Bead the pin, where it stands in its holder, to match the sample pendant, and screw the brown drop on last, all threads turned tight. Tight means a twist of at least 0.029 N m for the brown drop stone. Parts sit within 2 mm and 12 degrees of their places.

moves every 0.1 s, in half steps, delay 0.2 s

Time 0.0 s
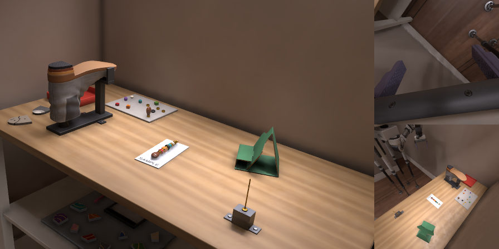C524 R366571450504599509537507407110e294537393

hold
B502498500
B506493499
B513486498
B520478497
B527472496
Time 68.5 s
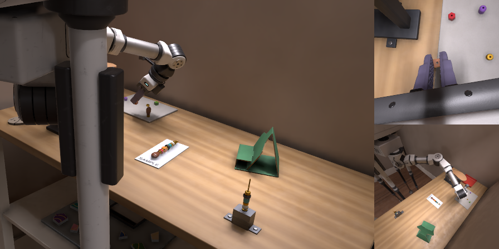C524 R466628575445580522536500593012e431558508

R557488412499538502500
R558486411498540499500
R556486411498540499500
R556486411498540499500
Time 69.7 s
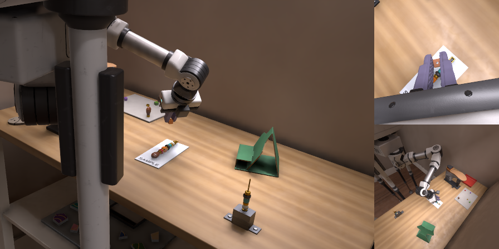C524 R499620522479580555593500537012e428544505

R555486408498538499500
R557486407499540502500
R557486407499540502500
R557486407500540500500
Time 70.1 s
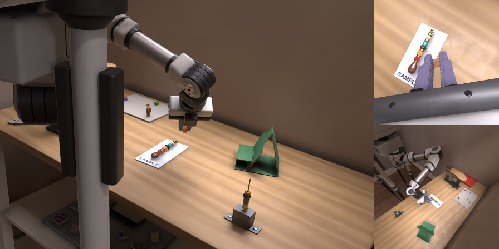C524 R510617504494580559599500510012e437543506

R557486407498540499500
R555486405498540499500
R556486404500540500500
R556486404500540500500
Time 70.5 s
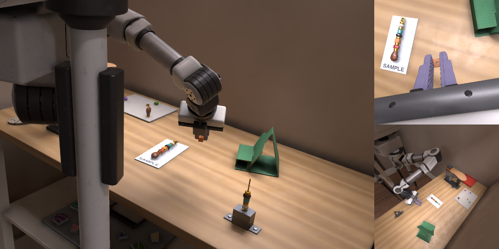C524 R522614485510580559598500482012e450541506

R556486404500540500500e576490480
R556486404498538499500e574490476
R556488404500540500500
R555488405500538500500
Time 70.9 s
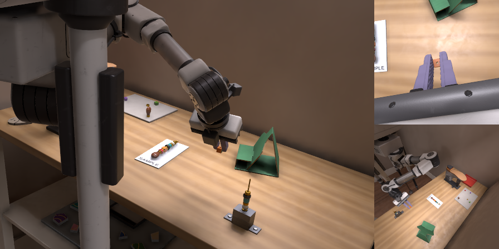C524 R533611466526580553590500456012e465540503

R552490408500534500500
R547494415498526499500
R535498436498516499500
R522502458
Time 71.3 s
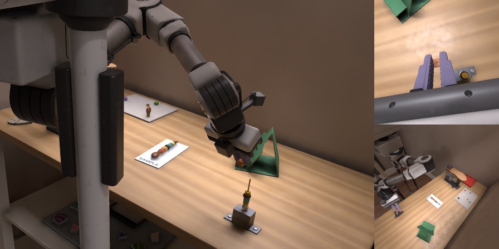C524 R544609447539580545575500434012e480539497

R510502482
hold
R500500500
hold
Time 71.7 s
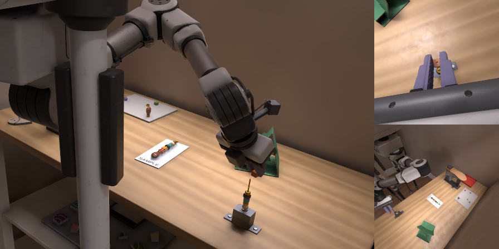C524 R550609438542580542571500429012e489540492

hold
R493500496
R484502494
R482502493
R488504495
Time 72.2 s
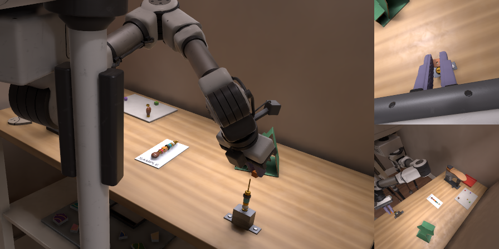C524 R549609437542580542571500429012e489540492

R494504498
R498506499
R500508500
R500512500
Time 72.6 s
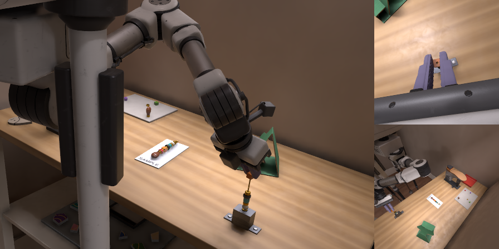C524 R547610436542580542571500429012e489540492

R500522500
R500532500
R500538500
R500534500500500500513
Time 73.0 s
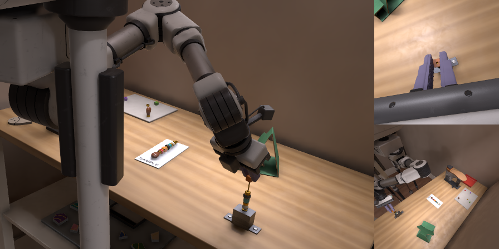C524 R546612436542580542571500429012e490541492

R500522500
R500510500
hold
hold
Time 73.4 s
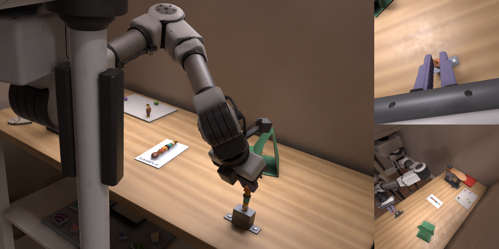C524 R547618436542580542571499429012e492545492

hold
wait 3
R500488500
R500470500
R500442500
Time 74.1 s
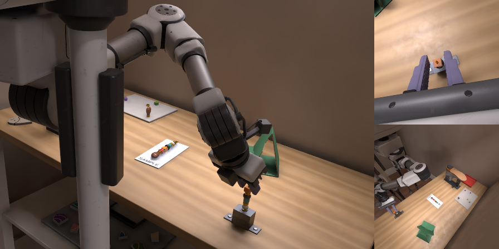C524 R547619436542580542571500429025e492545492

R498424506
R485434537502494501500
R471462572502488501500
R461490597500482500500
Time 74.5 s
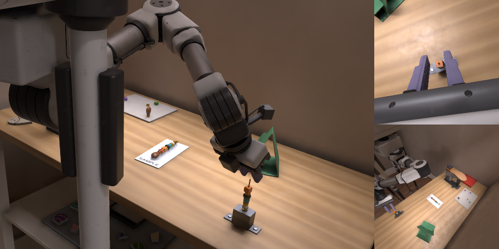C524 R546609437542580542571500429025e489540493

R456506606500482500500
R455514608503480500500
R456516609503480500500
R456516609503480500500e394502521
